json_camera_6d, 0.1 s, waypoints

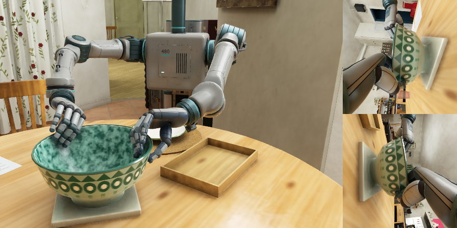R -263 70 732, -17 82 -54, 80 -21 -57, 2, tips 17 42 118, 20 57 120, 4 60 121, -12 63 120, -28 63 108. L -59 90 675, -27 81 -52, 93 36 8, 15, tips 15 -33 122, 21 -64 123, 4 -62 122, -12 -62 120, -27 -63 108. Camera 1146, 0 -95 -31
{"right": {"position": [-0.263, 0.070, 0.732], "rotation": [0.580, 0.528, 0.620, 0.796, -0.206, -0.569], "gripper": 0.002, "thumb": [0.017, 0.042, 0.118], "index": [0.020, 0.057, 0.120], "middle": [0.004, 0.060, 0.121], "ring": [-0.012, 0.063, 0.120], "little": [-0.028, 0.063, 0.108]}, "left": {"position": [-0.059, 0.090, 0.675], "rotation": [-0.246, 0.460, 0.853, 0.931, 0.358, 0.075], "gripper": 0.015, "thumb": [0.015, -0.033, 0.122], "index": [0.021, -0.064, 0.123], "middle": [0.004, -0.062, 0.122], "ring": [-0.012, -0.062, 0.120], "little": [-0.027, -0.063, 0.108]}}

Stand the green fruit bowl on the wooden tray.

{"right": {"position": [-0.261, 0.067, 0.732], "rotation": [0.586, 0.525, 0.617, 0.793, -0.211, -0.572], "gripper": 0.000, "thumb": [0.021, 0.070, 0.100], "index": [0.020, 0.044, 0.115], "middle": [0.004, 0.051, 0.117], "ring": [-0.011, 0.055, 0.117], "little": [-0.028, 0.062, 0.108]}, "left": {"position": [-0.058, 0.089, 0.675], "rotation": [-0.247, 0.448, 0.859, 0.928, 0.364, 0.078], "gripper": 0.009, "thumb": [0.015, -0.037, 0.122], "index": [0.021, -0.062, 0.123], "middle": [0.004, -0.058, 0.122], "ring": [-0.012, -0.056, 0.120], "little": [-0.027, -0.060, 0.108]}}
